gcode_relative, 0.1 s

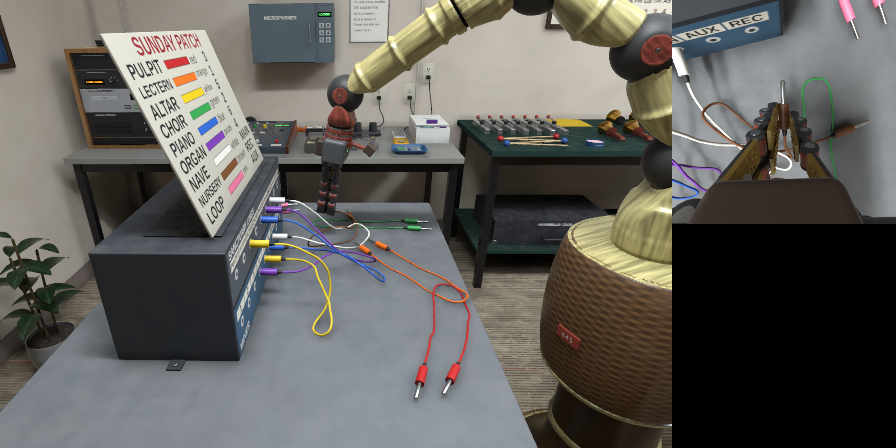R 617 -412 80, 14 -9 -99, -49 -87 1, 13. Base. Camera 894 553 494, -27 -87 -42, -95 30 -1

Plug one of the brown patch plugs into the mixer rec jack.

G91 G1 X15.6 Y-1.2 Z-3.7 A-0.1 B0.0 C2.8 S0.0
